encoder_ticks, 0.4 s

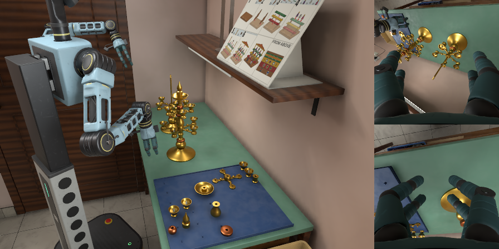R joints -32 26 -11 134 7 -91 -27, 271 -243 100, 13 -9 -99, 61 79 1, 39, tips 19 -28 131, 19 27 131, -19 27 131, -19 -28 131. L joints 116 67 -111 102 132 -72 -95, 460 200 420, -2 -59 -81, 56 66 -50, 112, tips 19 66 131, 19 -66 131, -19 -66 131, -19 66 131. Torso joints 850. Base. Camera -369 -1130 782, 63 63 -45, 71 -71 -1
1685,2340,1917,3574,2129,1007,1739,39,19,-28,131,19,27,131,-19,27,131,-19,-28,131,3368,2806,788,3213,3550,1225,967,112,19,66,131,19,-66,131,-19,-66,131,-19,66,131,850,0,0,2048

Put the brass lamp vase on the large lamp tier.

1553,2347,2156,3562,2186,1103,1787,42,19,-29,131,19,29,131,-19,29,131,-19,-30,131,3368,2805,787,3212,3550,1225,967,112,19,66,131,19,-66,131,-19,-66,131,-19,66,131,850,0,0,2048
